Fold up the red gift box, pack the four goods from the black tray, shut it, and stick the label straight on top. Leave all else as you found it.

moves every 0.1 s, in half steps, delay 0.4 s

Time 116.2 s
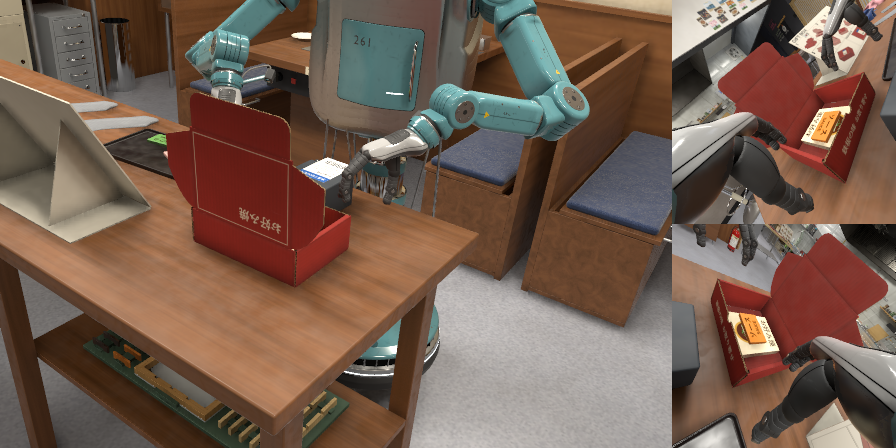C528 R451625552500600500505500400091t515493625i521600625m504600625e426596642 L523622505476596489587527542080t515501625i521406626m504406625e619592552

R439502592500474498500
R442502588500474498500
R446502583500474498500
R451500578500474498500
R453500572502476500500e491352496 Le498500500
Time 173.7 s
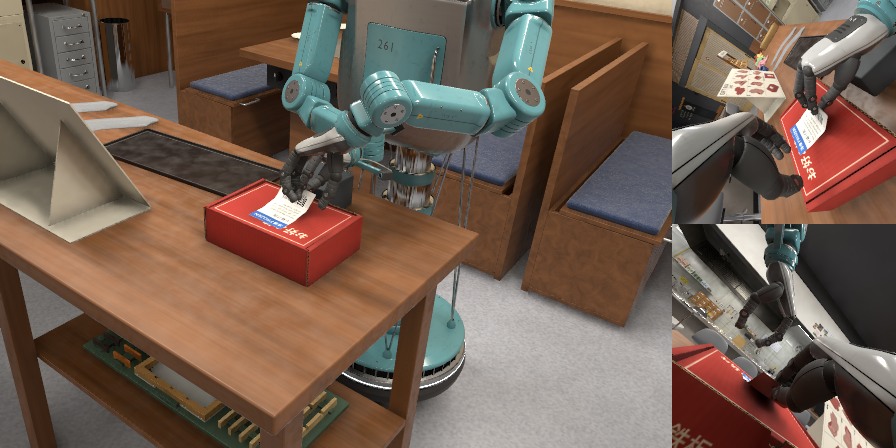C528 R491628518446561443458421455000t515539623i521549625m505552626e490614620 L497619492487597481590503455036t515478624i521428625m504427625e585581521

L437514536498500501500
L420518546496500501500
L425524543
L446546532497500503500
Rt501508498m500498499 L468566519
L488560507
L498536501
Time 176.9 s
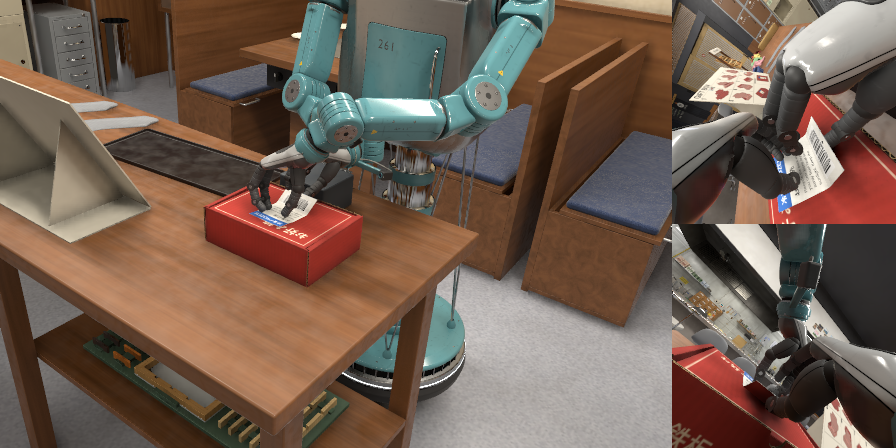C528 R491628518445561443458421455023t515525624i521563626m504563625e490614620 L481633508490599487590503456027t513473623i520433624m504429625e571585530

R525500531t499503499 Lt501504501
R525500531t498503499
R528496534
R531482547t497502499e499510529
R531472555t499500499e495510534
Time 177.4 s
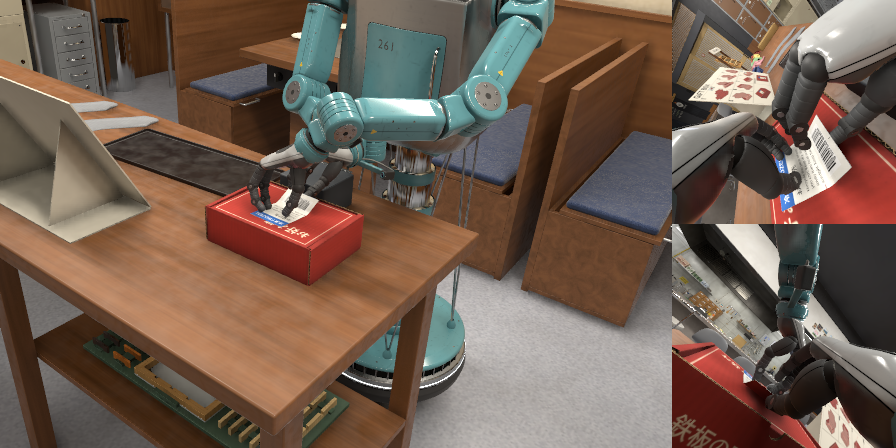C528 R493629522445561443458421455022t516526625i521563626m504563625e490615622 L481633509491599487590503456029t517474623i521432625m504428625e571585530

R514484535500500498500t500501500e496508522
R503496511
Li500498500
hold
hold
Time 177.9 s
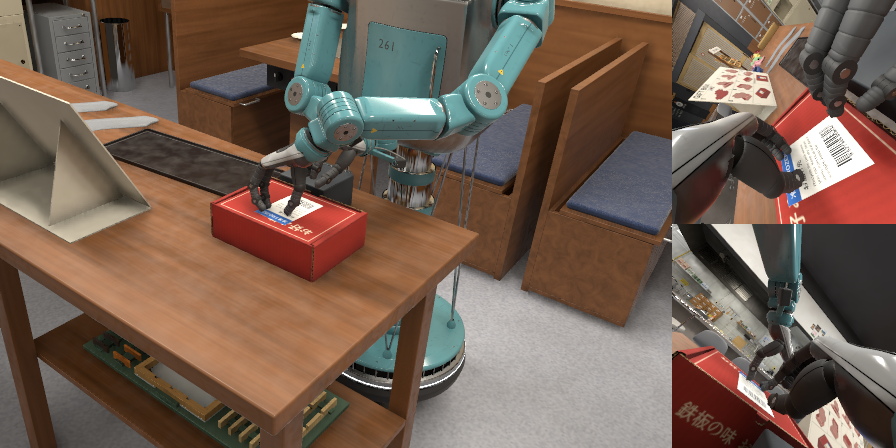C528 R500625534446561442458421455019t515529624i521563626m504563625e490618630 L482632509491599487590503456030t520474623i521430625m504428625e571585530

Lm500499500
hold
R497504495
hold
R497502495
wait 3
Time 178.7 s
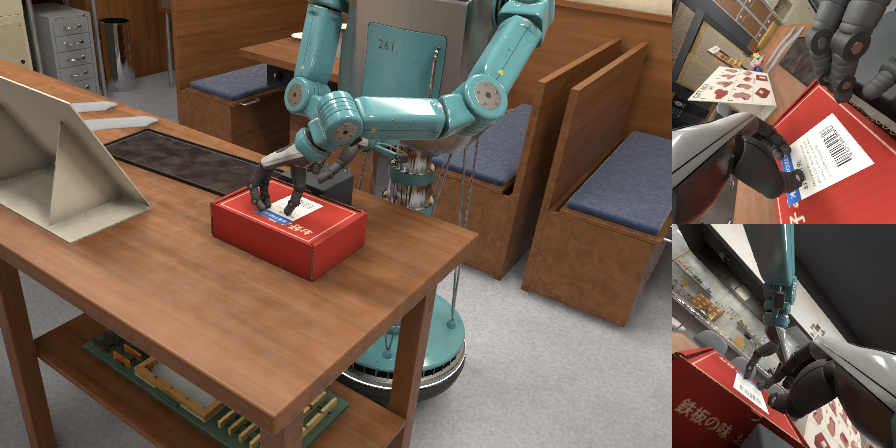C528 R500625534446561443458421455018t515530624i521563626m504563625e490618630 L482633509491599487590502456030t520474623i521430625m504428626e571585530

R482478512t500494500i500506499m500506500 L505506497
R466458526t500488500i500512499m500512500 L512490503
R455456540t500484500i500516500m500516500 L529490532500502500500
R451464545t500484500i500516500m500516500 L544496561t499502501i500499501e566532492
R444474548 L537512551
R441482547i500505500e445488546 L515522522
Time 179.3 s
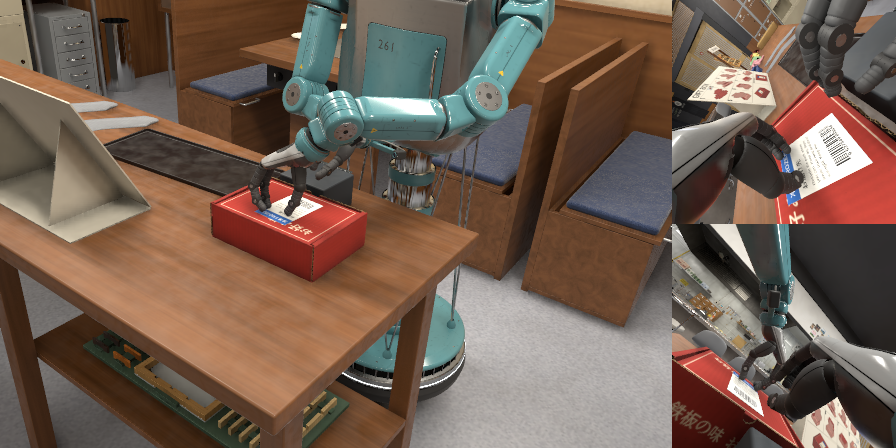C528 R497621536446562443457421455028t515525624i521568625m504569625e487618632 L483632509492599487590502456033t516476624i521428625m504428626e572586529

R439488546e444484548 L501518504
R441488547e446482550 L500512502
R441490547e449478555 L501500502
R439488546e451474555 L506488508i501499500
R441488547e453468556 L515488522
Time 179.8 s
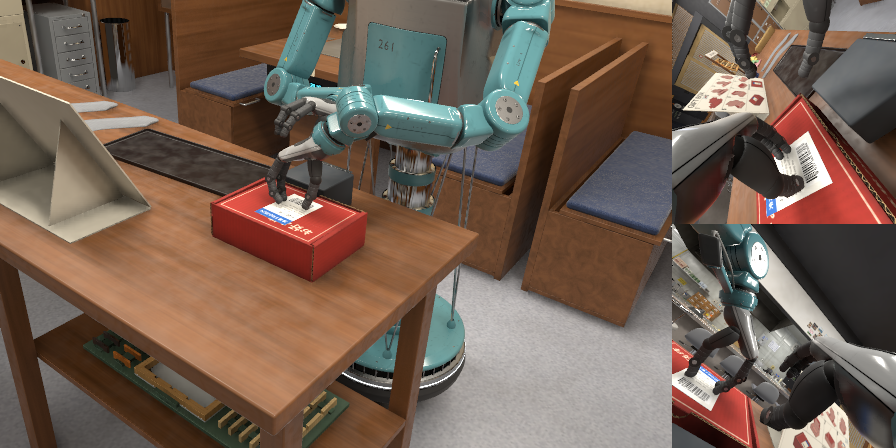C528 R484614547446562442458421455059t515510624i521584625m504584625e476617642 L489633518491599487590502456037t515480625i521428626m504428626e582591529

R447488544 L525498533
R466492528 L520516526
L509524513
L503518503
L502508499t500502500i499498500m500498500
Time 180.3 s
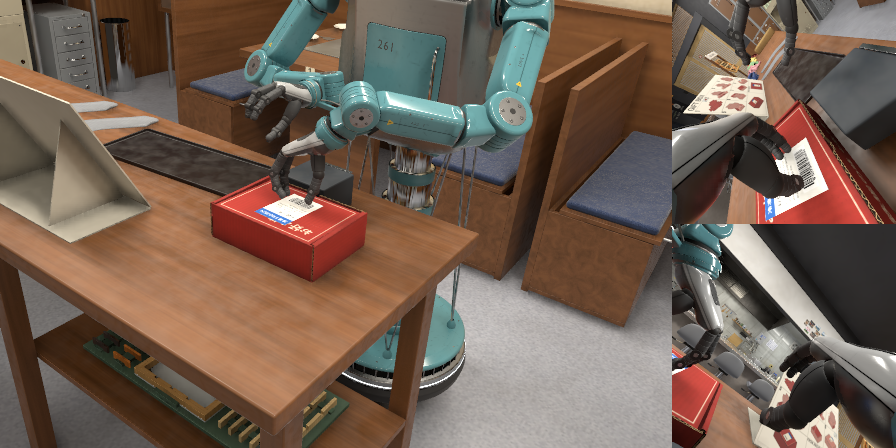C528 R468611560446562442458421455060t515510624i521584625m504584625e462610656 L491631521491599487589502455036t515479625i521427626m504428626e584592528

L507476496t501509500i500492500m500493500
L517442492t501515499i500486499m500488499
L536428482t501511500i500489500m500490500
L559440472t500505500i500495500
L573454463
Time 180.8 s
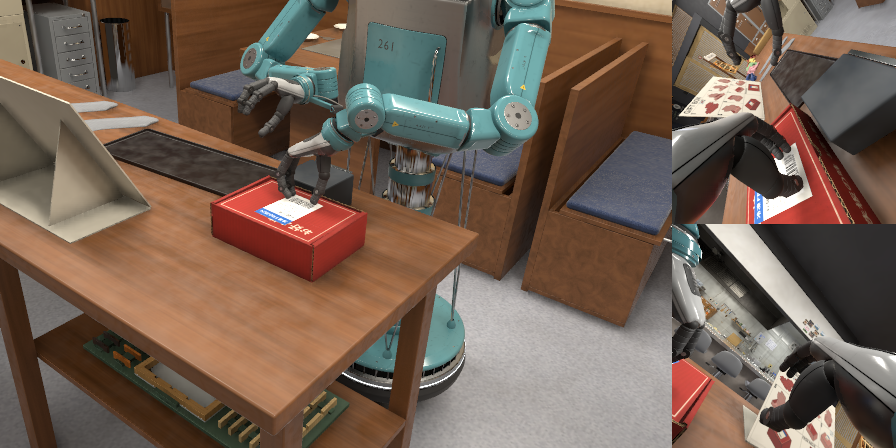C528 R465610562446562443458421455060t515510624i521584625m504584625e459608661 L494632524492599487589502455041t515481625i521425626m504425626e587593529

L580462463i500502500
L580466463i500501500
L580466463
L580468463
L575470466
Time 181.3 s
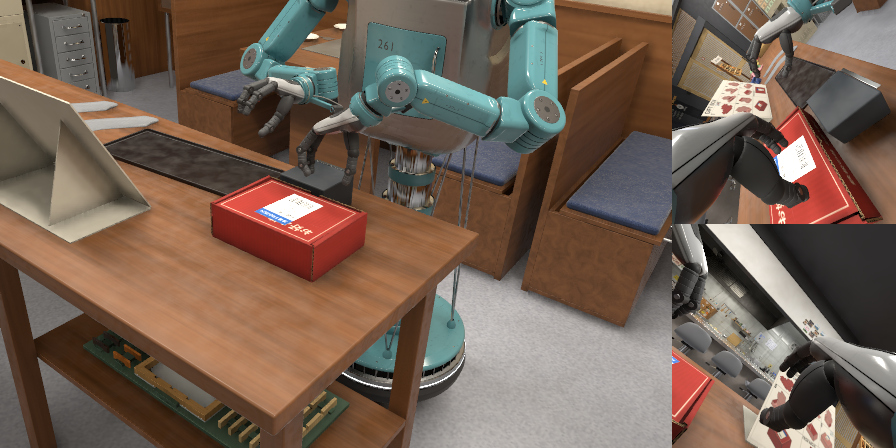C528 R465610562446562443458421455060t515510624i521584625m504584625e459607661 L507617517491599487590502455061t515491625i521415626m504415626e597589524

L547480479
L517492492
hold
hold
hold
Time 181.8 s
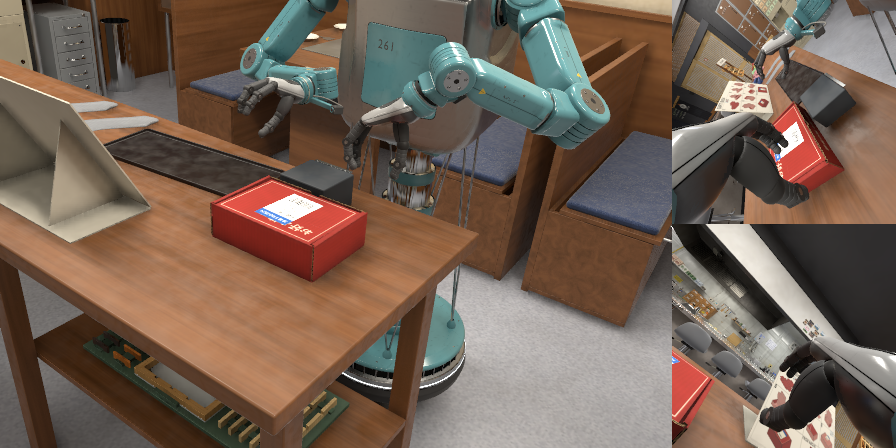C528 R465610562446562443458421455060t515510624i521584625m504584625e459607661 L528609508491599487589502455061t515491625i521415626m504415626e616584521

hold
hold
R501500502
R501500504
hold
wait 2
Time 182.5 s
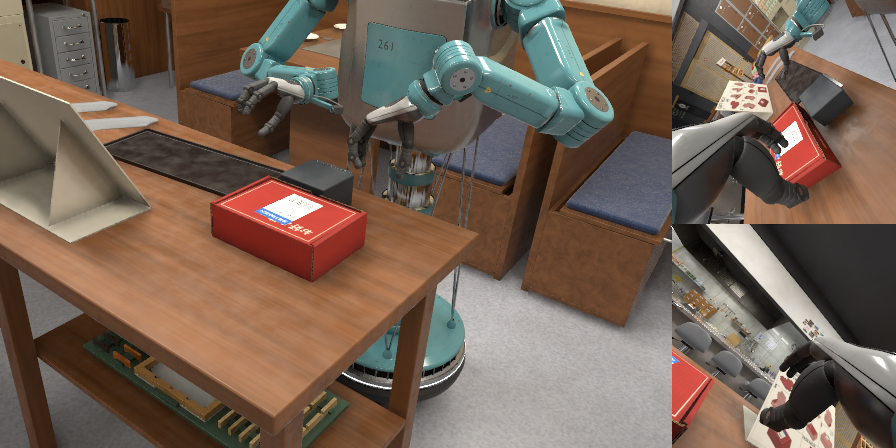C528 R465610562446562443458421455060t515510624i521584625m504584625e459607661 L528608508491599487589502455061t515491625i521415626m504415626e616583521

hold
hold
hold
hold
hold
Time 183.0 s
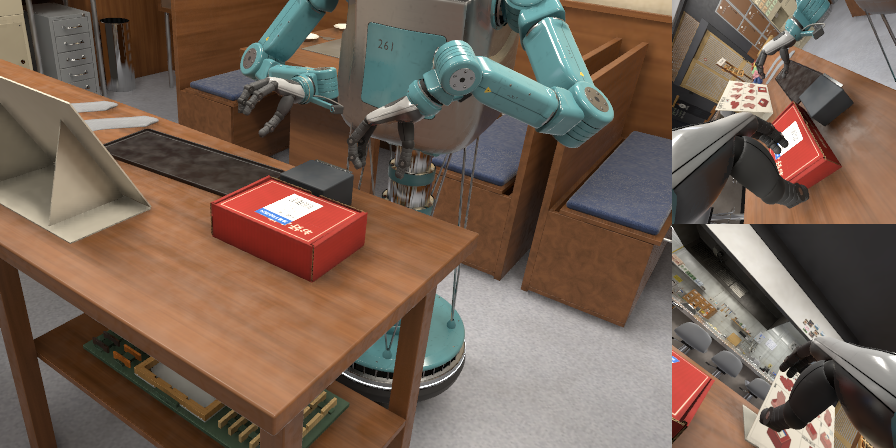C528 R465610563446562443458421455060t515510624i521584625m504584625e459607661 L528608508491599487589502455061t515491625i521415626m504415626e616583521

hold
hold
hold
hold
hold
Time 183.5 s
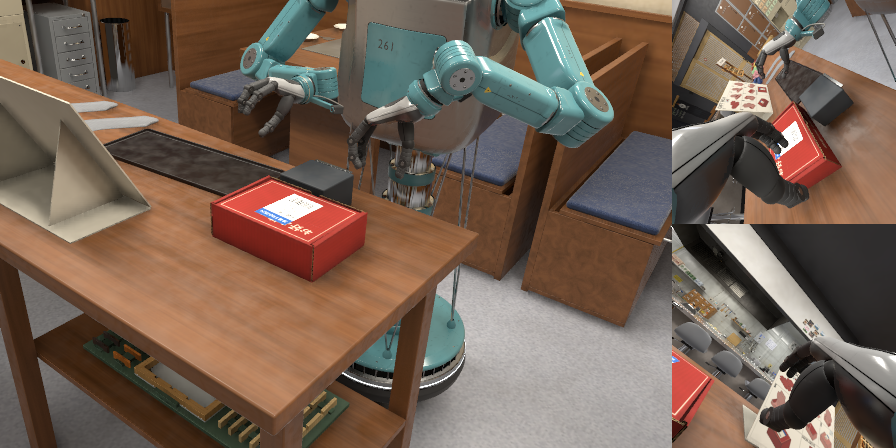C528 R465610563446562443458421455060t515510624i521584625m504584625e459607661 L528608508491599487589502455061t515491625i521415626m504415626e616583521

done
